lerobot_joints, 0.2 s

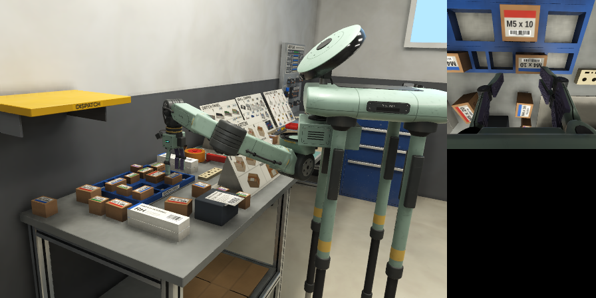R joints -55 112 81 102 66 94 -32, 703 2 96, 0 0 -100, -30 -95 0, 69. Torso joints 593. Base. Camera 265 1305 553, 17 -95 -26, -98 -19 4
{"j1.pos": -55.1, "j2.pos": 112.0, "j3.pos": 80.6, "j4.pos": 101.6, "j5.pos": 66.5, "j6.pos": 94.1, "j7.pos": -31.7, "grip.pos": 57, "t1.pos": 592.6, "forward.pos": 0.0, "left.pos": 0.0, "turn_left.pos": 0.0}

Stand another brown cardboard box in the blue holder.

{"j1.pos": -62.1, "j2.pos": 112.6, "j3.pos": 78.5, "j4.pos": 103.9, "j5.pos": 65.5, "j6.pos": 95.4, "j7.pos": -31.2, "grip.pos": 57, "t1.pos": 592.5, "forward.pos": -0.1, "left.pos": -0.1, "turn_left.pos": 0.0}
